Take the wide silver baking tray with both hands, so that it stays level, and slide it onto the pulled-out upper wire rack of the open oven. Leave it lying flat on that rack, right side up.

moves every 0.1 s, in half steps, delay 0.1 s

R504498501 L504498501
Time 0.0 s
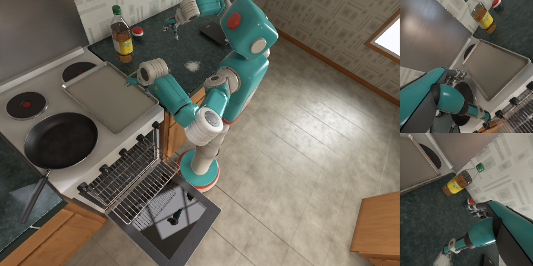C559 R492635447500600499421500561063t510492581i514569582m503570583r492570580l481569568e552607465 L472634365500600500579500439063t510508581i514431582m503430583r492430580l481431568e524610318

hold
R504500499 Lr500507501l500501501
L504500499i501500500m501500500r500528496l501516505
Li502500500r501542478l504536497
Lm501500500r502535465l505541479
Lm501500500r501517468l504527470
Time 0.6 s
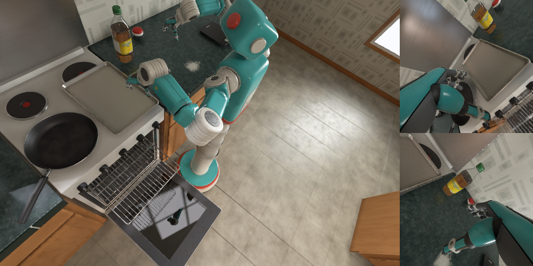C559 R492635447500600499421501561063t510492581i514569582m503570583r492570580l481569568e552607465 L472634365500600500579500439063t510508581i515431582m503430583r492457576l483448572e524610318

Lr500503485l501508475
Lr500500497l500500488
Lr500500499l500500497
Ll500500499
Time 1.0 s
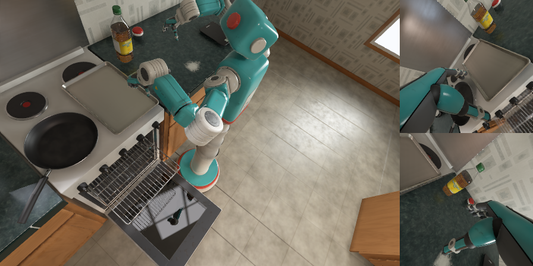C559 R492635447500600499421501561063t510492581i514569582m503570583r492570580l481569568e552607465 L472634365500600500579500439063t510508581i516431582m504430583r493474546l486474542e524610318

Rr500493501l500499501 Ll500500499
Ri501500500m501500500r500472496l501484505 Lr500500499
Ri502500500r501460481l504464497
Rm501500500r502465465l505459479 Lr500500499
Rm501500500r502483468l503473470
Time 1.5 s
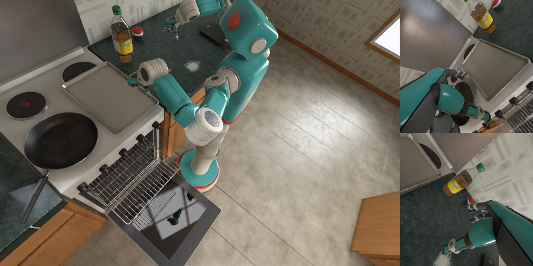C559 R492635447500600499421501561063t510492581i515569582m503570583r492544576l483552572e552607465 L472634365500600500579500439063t510508581i516431582m504430583r493474545l486474540e524610318

Rr501496481l501492475
Rl500500489
Rr500500498l501500496
R504504501l500500498 L504504501
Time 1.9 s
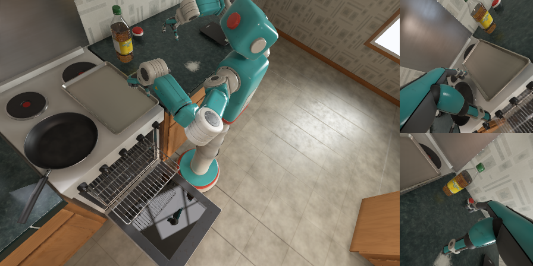C559 R492635447500600499421501561063t510492581i516569582m504570583r494526545l486526542e552607465 L472634365500600500579500439063t510508581i516431582m504430583r493474544l486475540e524610318

R504518501e496522499 L502518501e495518503
R504536501l500500499e496542501 L502534501e497536503
R502548501e496552501 L504546501e497546503
R502550501e495552503 L504550499e499546502
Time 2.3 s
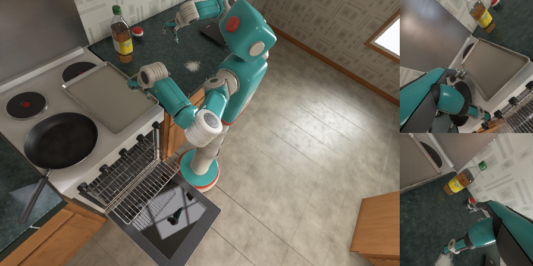C559 R492640447500600499421501561063t510492581i516569582m504570583r494526544l486526540e551611465 L472639365500600500579500439063t510508581i516431582m504430583r493474544l486475540e524614318

R504550499e495550503 L504550499e499546502
R506542500e495546503 L504542499e498544501
R504526499e496538499 L504528499e495540503
R504510499
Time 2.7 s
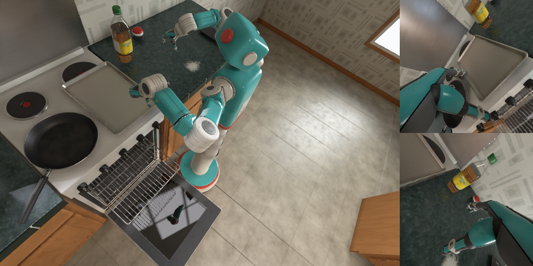C559 R492650447500600499421501562063t510492581i516569582m504570583r494526544l486525540e551622466 L472649365500600500579500439063t510508581i516431582m504430583r493474544l486475540e524623318

hold
hold
hold
hold
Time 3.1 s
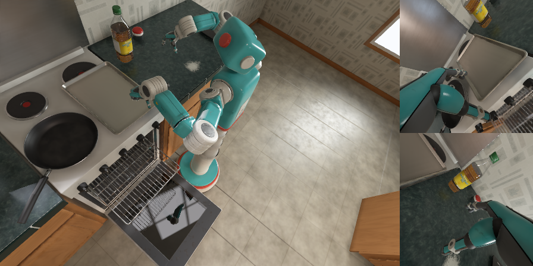C559 R492651447500600499421500561063t510492581i516569582m504570583r494526544l486525540e551624466 L472651365500600500579500439063t510508581i516431582m504430583r493474544l486475540e525626318

hold
R503502497498500499500
R503506490492496498500
R504512480483494495500
R505518468475492493500e494508498
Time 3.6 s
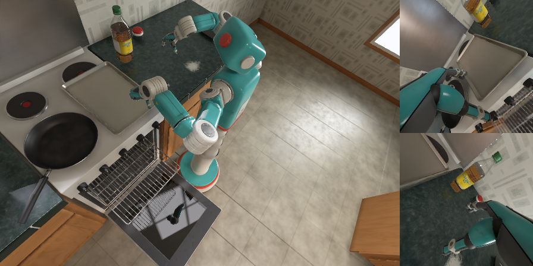C559 R492653445502600495420504560063t510492581i516569582m504570583r494526544l486525540e550624466 L472651365500600500579500439063t510508581i516431582m504430583r493474544l486475540e524626318

R507522456465490490500e494508498
R508522444458488488500e490514497
R511520434448486485500e488518497
R512514424440488484500e488520497
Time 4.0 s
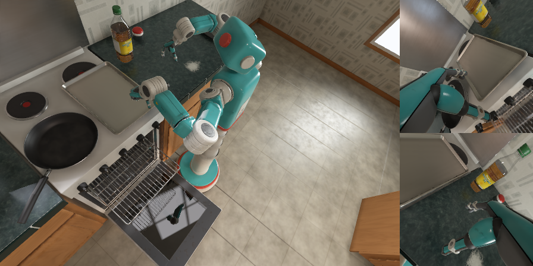C559 R493657434511594469417526549063t510492581i516569582m504570583r494526544l486525540e549626466 L472651365500600500579500439063t510508581i516431582m504430583r493474544l486475540e524626318

R512504418432490484500e487524496
R512490412424492484500e487528496
R509476413416498481500e488530497
R505460418408504479500e485530494
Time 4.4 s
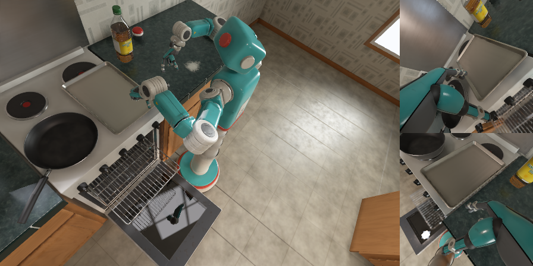C559 R495656415525564427420556521063t510492581i516569582m504570583r494526544l486525540e547631465 L472651365500600500579500439063t510508581i516431582m504430583r493474544l486475540e524626318

R496444428403510475500e486534492
R483430445400518472500e484536491
R468422466397526467500e486538490
R455424491397532461500e485540487
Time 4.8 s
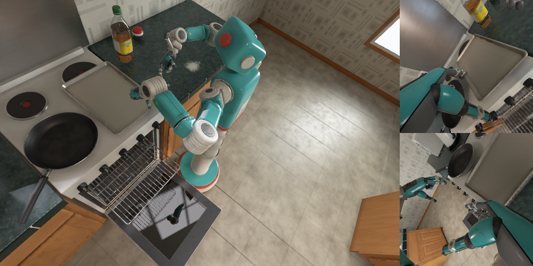C559 R492642400522495402432571481063t510492581i516569582m504570583r494526544l486525540e544638464 L472651365500600500579500439063t510508581i516431582m504430583r493474544l486475540e524626318

R439434517397540453500e489540488
R425454540400544443500e491540487
R415482560405548434500e492540485
R414516573409548427500e492542483
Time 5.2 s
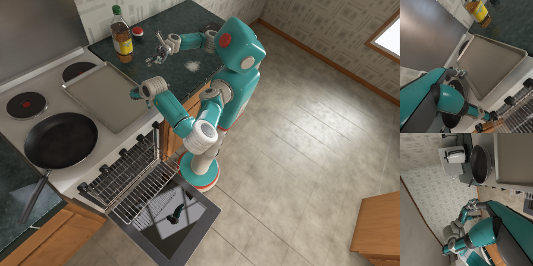C559 R476628406479429432447566447063t510492581i516569582m504570583r494526544l486525540e542646462 L472651365500600500579500439063t510508581i516431582m504430583r493474544l486475540e524626318

R419552576414544418500e493542481
R431586569420538410500e495540482
R448612556426532405500
R468628537428524404500e497534480
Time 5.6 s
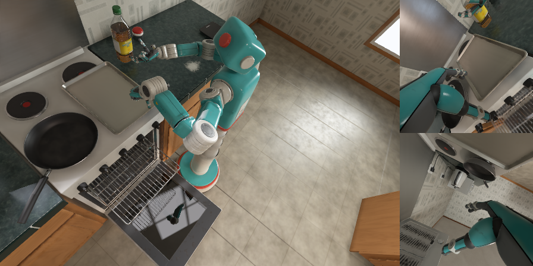C559 R458642423422438493465553423063t510492581i516569582m504570583r494526544l486525540e541655459 L472651365500600500579500439063t510508581i516431582m504430583r493474544l486475540e524626318

R492632514430514406500e499530481
R512624495429506408500e500524485
R526604483429502414500
R533582479427500424500e500508494
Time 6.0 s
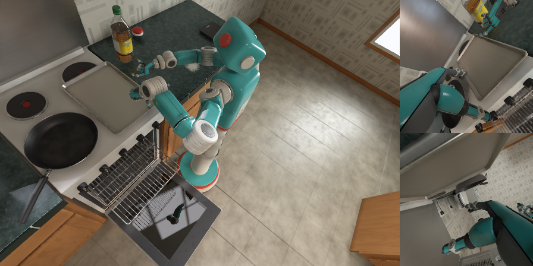C559 R455671426402506516486524404063t510492581i516569582m504570583r494526544l486525540e542662456 L472651365500600500579500439063t510508581i516431582m504430583r493474544l486475540e525626318

R536558477428502433500e501502498
R534536483430506440500e500500500
R529518488433508445500e499496502
R525508493438510450500e499492504
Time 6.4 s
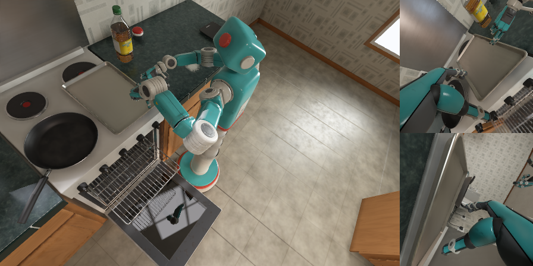C559 R462684421418557501484478404063t510492581i516569582m504570583r494526544l486525540e542663456 L472651365500600500579500439063t510508581i516431582m504430583r493474544l486475540e524626318

R521500498444512456500e500492506
R516494501451514462500e501492504
R512490503457514469500e499492504
R512492503464512473500e499490504
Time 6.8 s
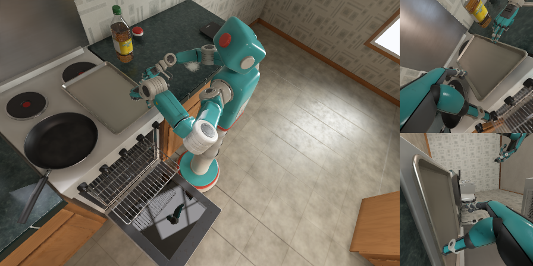C559 R465685421438576480465450421063t510492581i516569582m504570583r494526544l486525540e543661458 L472651365500600500579500439063t510508581i516431582m504430583r493474544l486475540e524626318

R509492505469510478500e499494502
R507492504477508485500
R506494502486504490500
R506496500493502494500
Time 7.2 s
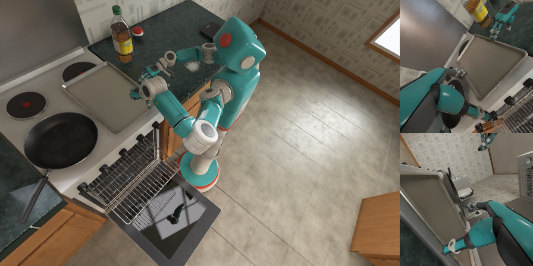C559 R467684421448579468452442435063t510492581i516569582m504570583r494526544l486525540e543660459 L472651365500600500579500439063t510508581i516431582m504430583r493474544l486475540e524626318

hold
hold
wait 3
R508496500
hold
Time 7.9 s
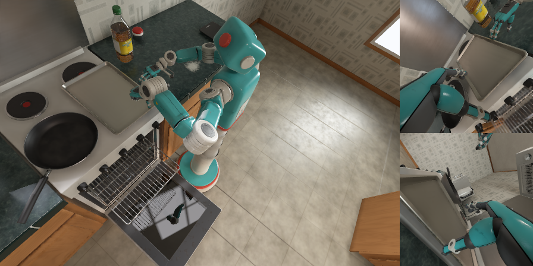C559 R467684421449580467450442436063t510492581i516569582m504570583r494526544l486525540e543659459 L472651365500600500579500439063t510508581i516431582m504430583r493474544l486475540e524626318

hold
hold
Rt500509501i500493501m500493500 L489502503504492501500t500491501i500507501m500507500
R504500499t500514501i500486501m500488500 L471506508506484502500t500486501i500514501m500512500
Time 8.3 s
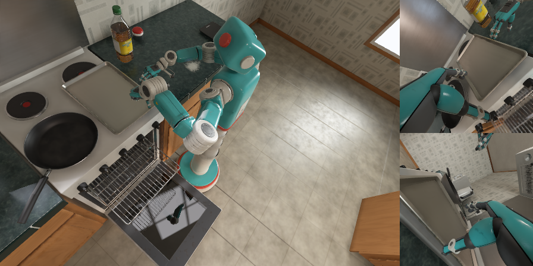C559 R467684421449580467450442436063t510492581i516569582m504570583r494526544l486525540e543659460 L472651365500600500579500439063t510508581i516431582m504430583r493474544l486475540e524626318

Rt500513500i500487500m500488500 L453512511510476501500t500487500i500513500m500512500
R504502499t500510500i500490500m500488500 L442514514514470502500t500490500i500510500m500512500
Rt500511500i500490500m500488500 L438518513514466502500t500489500i500510500m500512500
R504502499t500508500i500495500m500489500 L440518513513466504500t500492500i500505500m500511500
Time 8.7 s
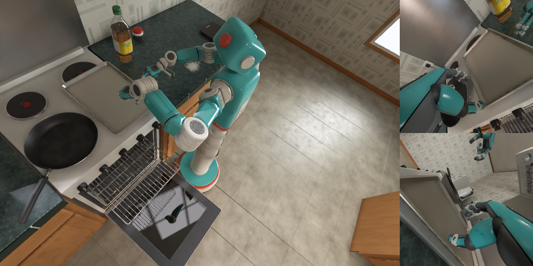C559 R467684421449580467450442436037t510507582i516554583m504555583r494526544l486525540e543659459 L461654368499600508589505455037t510493582i516446583m504445583r493474544l486475540e518627320

R504502501t500507500i500495500m500495500 L442520514515466505500t500494500i500505500m500505500
Rt500505499i500496499m500498499 L444520513515466505500t500495499i500504499m500502499l500500499
R504500499t502519494i499488497m500492497r500500498l500500499 L447522511516464503500t502481494i499512497m500508497r500500499l501500498
R504502499t501509498i499495499m500494499r500500499 L449524512514464502500t501492498i499505499m500505499r500499499l501500499
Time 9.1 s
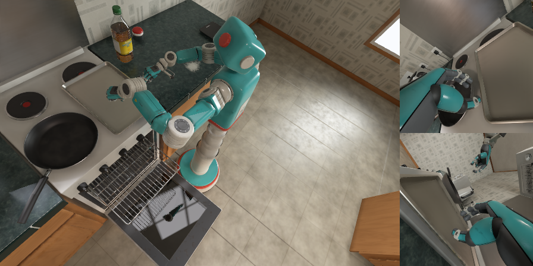C559 R467685421449580467450442436021t510516582i516547583m504547582r494526544l486525540e543660459 L447658371493598518597511480021t510484582i516453583m504453582r493474544l486474539e508632324

R504504499t502520492i499490497m499489496r500500498l500500499 L451526511514466502500t502481492i499510497m499511496r500500498l501499499
Rt499490503i500505502m500504502r500500501l500500501 L453526511515466505500t499510503i500495502m500496502r500499500l500500501
R506502500l500500501 L455528510513466504500r500500501
R506504500 L457528510514466502500
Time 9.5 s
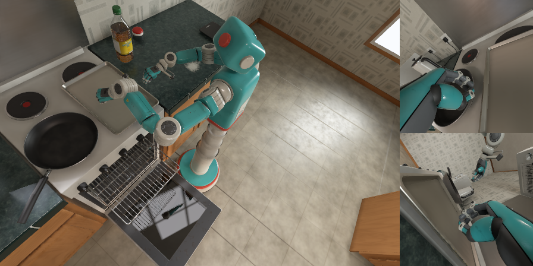C559 R467686421449580467450442436004t511527579i515541582m504541581r494526543l486525539e543661459 L435664374486595526599513507005t511474579i515459582m504459581r493474543l486474539e500643330

R504504499 L459530511514466502500
R504504499 L462532510515466505500
R504504499 L464534508515466505500
R506504500 L464534508514466502500
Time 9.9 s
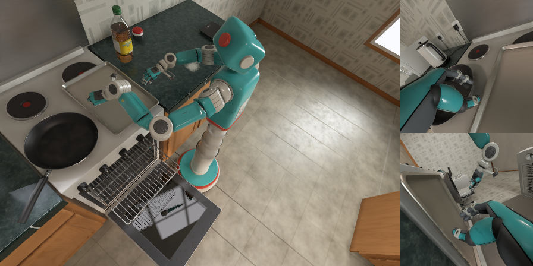C559 R467687421449580467450442436020t510516582i515546583m504546583r494526544l486525540e544662458 L425671376477592532594512533020t510484582i515454583m504454583r493474544l486474540e494652338

R506504500 L466534509514466502500
R504504501 L470536510513466504500
R504504499 L472538509513466504500
R506504500 L475538507516466503500
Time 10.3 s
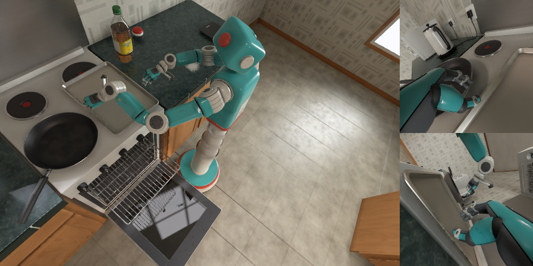C559 R467689421449580467450442436020t510516582i515546583m504546583r494526544l486525540e544663458 L417679378467588534582509557020t510484582i515454583m504454583r493474544l486474540e491659347

R506504500 L477538506516466503500
R504504499 L480538504514468502500
R504502499 L486530504510474503500
R506502500 L493520502506482502500
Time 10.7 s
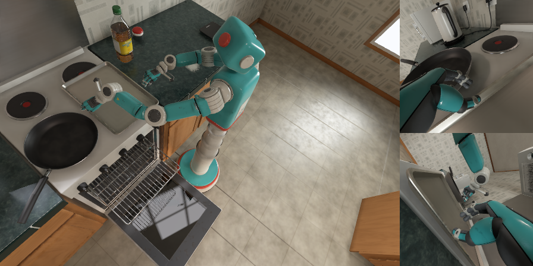C559 R467690421449580467450442436020t510516582i515546583m504546583r494526544l486525540e544664457 L411688379457584534566502575020t510484582i515454583m504454583r493474544l486474540e488662358

R506500500
L506500500
hold
hold
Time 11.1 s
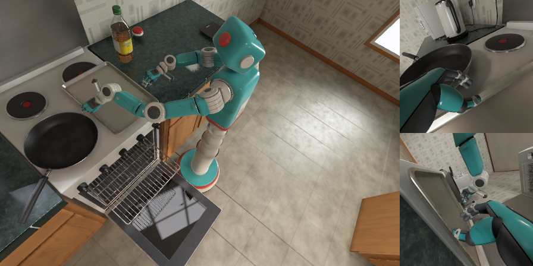C559 R467690421449580467450442436020t510516582i515546583m504546583r494526544l486525540e544664457 L410690380455583533562502579020t510484582i515454583m504454583r493474544l486474540e488663362

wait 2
R504510495498500501500 L506508500502500501500
R501522488 L507520498
R498526485 L506526495
R498526487 L504526495
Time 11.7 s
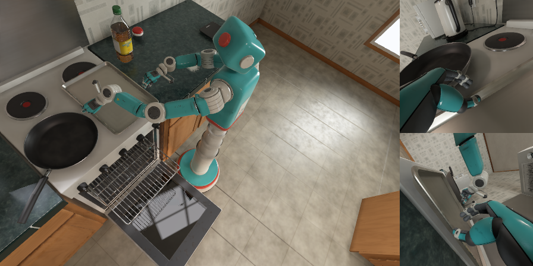C559 R467693420449579466450441437020t510516582i515546583m504546583r494526544l486525540e543666455 L410692380455583534562501579020t510484582i515454583m504454583r493474544l486474540e488663362

R497522489 L504524495
R498518491t500502500i500498500m500499500 L503520497t500498500i500502500m500501500
R502514494m500498500 L505514497t500491498i500505499m500504499r500500499l500500499
R505508497 L506506500t500498500i500502500m500501500l501500500
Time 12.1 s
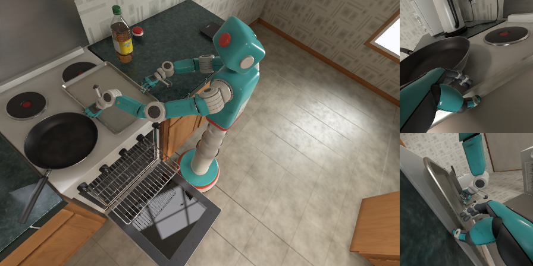C559 R465698418449579466450441437020t510516582i515546583m504546583r494526544l486525540e541669449 L409698379455583534562501579020t510484582i515454583m504454583r493474544l486474540e488664364

R506502500 L508502500m500501500
Lr500500501l500500501
Rt500498500 Lt499501500
Rt500504500i500494500m500495500 Li500506500m500505500
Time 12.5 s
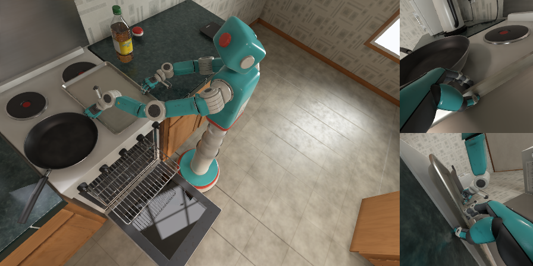C559 R465700417449579466451441437014t510520582i515544583m504544583r494526544l486525540e541669447 L409699378455583534562501579016t511482582i515457583m504456583r493474543l486474539e488664365

hold
Ri500493499m500494499 Li500507499m500505500
Rt500504500i500498499m500494500 L506502500i500507499m500505500
Rt500504500m500495500 Li500506499m500505500
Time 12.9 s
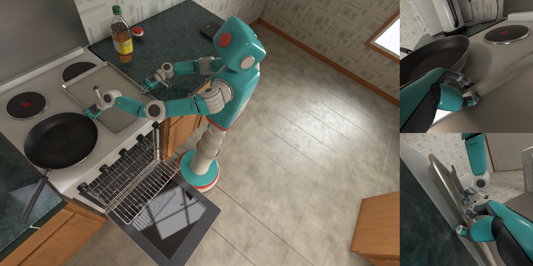C559 R465700417449579466450441437006t510523582i516540584m504539583r494526544l486525540e541669447 L409699378455583534562501579010t511482582i515462583m504461583r493474543l486474539e488664365

Rt500504500m500500499 Li500501500m500506500
Rt500505500m500500499 Lt500492498i499505498m500504498
Rt501509497i499496499m499493497 Lt502475489i496514493m499510493r500500499l500500499
Rr500500499l500501499 Lt505464476i494521487m498515487r500500498l500500498
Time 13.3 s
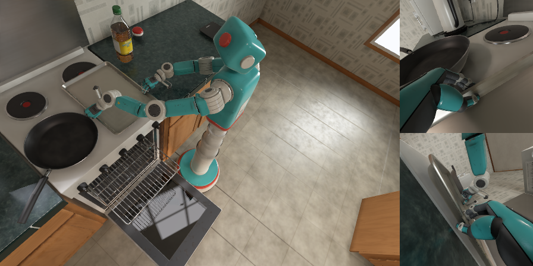C559 R465700417449579466451441437002t510527582i515539583m504539583r494526544l486525540e541669447 L409699378455583534562501579005t511481582i516464583m504467582r493474543l486474539e488664366

Ri499494498 Lt506463472i493523485m498514488
Rm500493497r500500498l500500498 Lt506463471i492524484m499512491r500500498l500500498
Lm499511492r500500498
Rt501508497i500496499
Lr500500498l500500499
hold
L506498500
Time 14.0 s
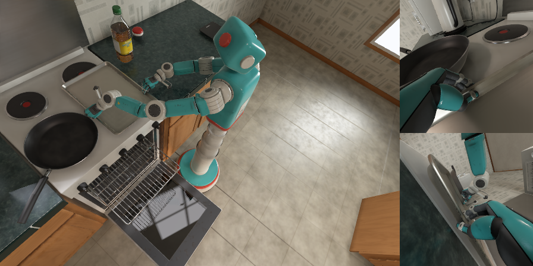C559 R465700418449579466451441437000t510528582i515538583m504537583r494526542l486526538e541669447 L409699378456583534562501578000t512478581i516465583m504471579r493473540l486473536e488664366

R505490497e501498490 L506490500t504464472m499510493r500500498l500500499e502492509
R505472497e504490480 L506472500e502478513
R507454498t500510496m499493497e505478476 L506452500e504466516
R511442499t501512495e504472478 L511440499i493525483m499511492r500499499l500500499e504460514
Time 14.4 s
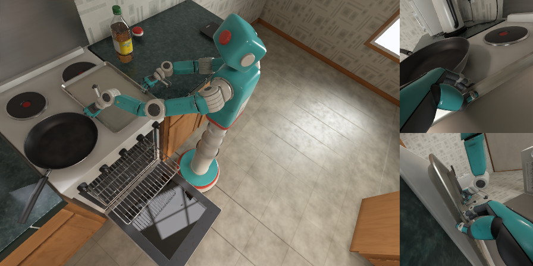C559 R464696417449579466450441437000t510526582i515536582m504536583r494526541l486526538e542669446 L409696378456583534562501578000t511478581i516464583m504471580r494473538l486473535e488662366

R510444501t501514494r500501499l501501499e500466479 L513444500e502458513
R510452501t501516493i499496499m500492496e496462478 L511452499e502458515
R509458498t502517492i499495498e494458477 L508458500e501456519
R507462498t502518492m500491495e493456475 L508462500e501454519
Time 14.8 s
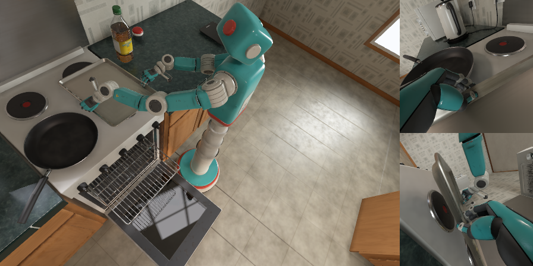C559 R465686418449579466450441437000t510527582i515536582m504536583r494527541l486526537e543663442 L409685378456583534562501578000t511478581i516465583m504471580r494472538l487472534e489655367

R508470500t502519490i499494497m499490494e491454474 L508472500e500454521
R509486498t502521489i499494497e491470481 Le499470518
Rt502521489i499493497m498489494r500500499 L511494499
Rt503522488i499492497m500488493l500500499
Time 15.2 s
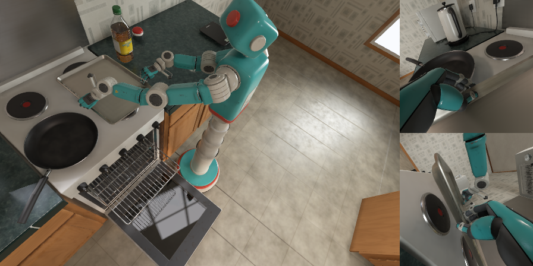C559 R465682417449579466450441437000t510527582i515536582m502535583r494527541l486527537e542656437 L409682378456583534562501578000t511478581i516465583m504471581r494472538l487472534e490647371

Rt503524486m501488492
Rt503525485i498491496m500487492
R511492499 L514492496
R516488494502500501500t503527483i498490495m499486491 L520486487501496502500
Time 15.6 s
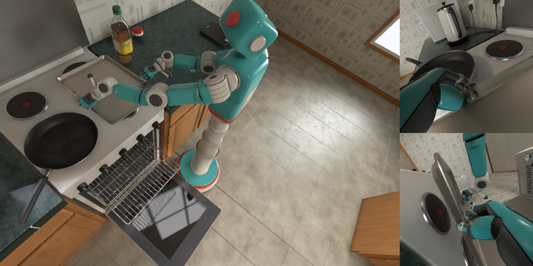C559 R464682417449579466450441437000t510527582i515535582m504535583r494527540l486527536e542656437 L409682378456583534562501578000t511478581i516465583m504471581r494472538l487472534e490647370

R524486484501496502500i498489495m499485490r499500499 L532484478503494505500
R533486474503494503500t504528481i497488494m499484489e519520512 L544486465503492505500
R543488469503492503500t503530479l500500499e525522520 L554488451503490505500
R549488460503490503500t504532477r500501499e527520523 L566486440505488506500
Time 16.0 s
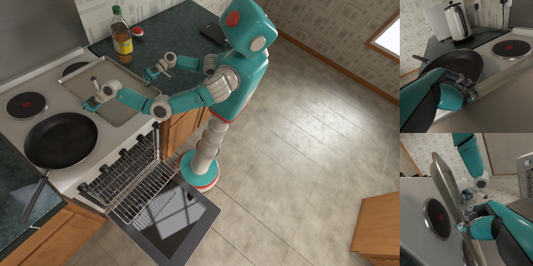C559 R469681414449579466453441434000t511526582i517534582m504534583r493527539l486527536e546661439 L415680373454582533559501581000t511478581i516465583m504471581r494472538l487472534e494655363

R553488455503488503500e524514526 L574486434505486506500
R555490454505486504500t505533476i496488494m498484488e519508527 L577486431505484506500
R553490453505484504500t505534474i496487493m498483487e516506517 L577488431505484506500t505465473i493525482r499499499l499500499
R551490455503484503500e512508508 L577490431505484506500
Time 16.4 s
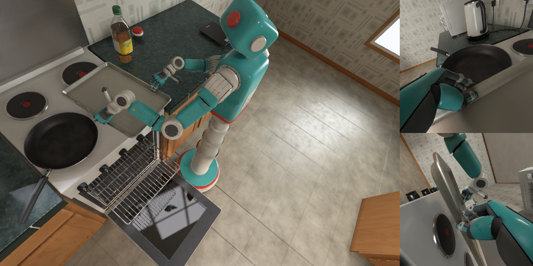C559 R479679404450578463461442428000t510527582i515535582m504534583r493528538l486527535e553665444 L430678358449580531551499586000t511478581i516464583m504471581r494472538l487472534e505663347

R550492457502484501500t506534472i497486492m498482486l500501499e512508501 L576492433503482505500
R548492458502484501500t507535471i498485491m498481485r500500499 L578494433501482502500
R545494459502484501500 L580494434501480502500
R545496461502482501500t506536469i497484491m498480484 L580496434501480502500
